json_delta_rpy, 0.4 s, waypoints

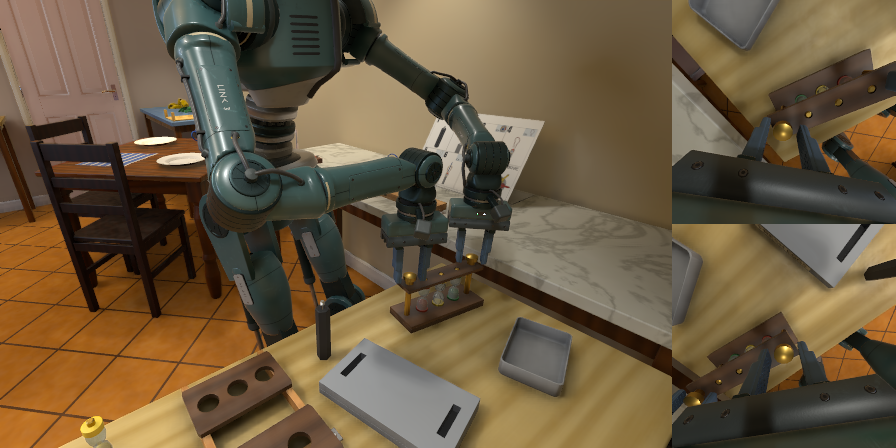R 369 -90 109, 0 -1 -100, -77 -64 1, 38. L 456 43 107, 0 0 -100, -94 -34 0, 38. Base. Camera 550 -672 483, -46 79 -41, 86 51 -1

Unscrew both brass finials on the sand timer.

{"right": {"position": {"x": -0.9, "y": -0.2, "z": -0.9}, "rotation": {"roll": 0.4, "pitch": -0.3, "yaw": -34.6}, "grip": 0.01}, "left": {"position": {"x": -0.1, "y": 0.8, "z": 0.5}, "rotation": {"roll": 0.1, "pitch": 0.3, "yaw": -34.5}, "grip": 0.02}}
